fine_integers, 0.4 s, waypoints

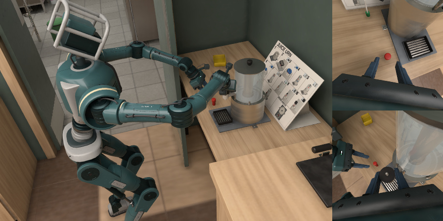R 644 -140 189, 40 52 -75, 79 -62 0, 38. L 625 16 81, 44 -35 -83, -63 -78 0, 45. Base. Camera 23 -1208 1080, 21 75 -63, 93 -36 -12
64357,-13961,18947,-24130,-11776,-9042,3775,62531,1591,8127,26702,-9513,8178,4538,0,0,0

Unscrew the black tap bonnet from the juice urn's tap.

64362,-13897,18974,-24128,-11764,-9043,5075,62549,1578,8108,26702,-9512,8176,4538,18,-19,-1
